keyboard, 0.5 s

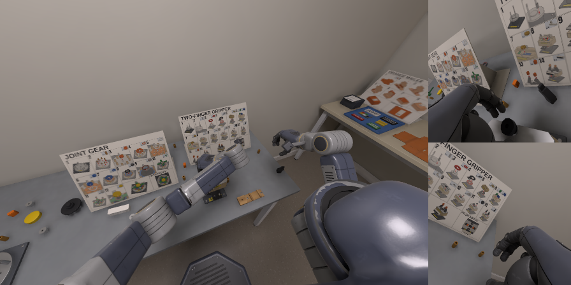R 286 472 420, -4 99 17, -17 -17 97, 35, tips 15 22 124, 24 72 126, 6 72 125, -10 40 66, -21 39 60. L -31 574 376, -7 100 4, 87 8 -49, 40, tips 15 -19 124, 24 -74 125, 6 -74 125, -10 -41 66, -21 -39 60. Base. Head -20 46. Camera 725, 0 72 70, 100 0 0

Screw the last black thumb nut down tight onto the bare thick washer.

L> d7 f2 w2 k2 l3 x7 index 0 1 0 middle 0 1 0
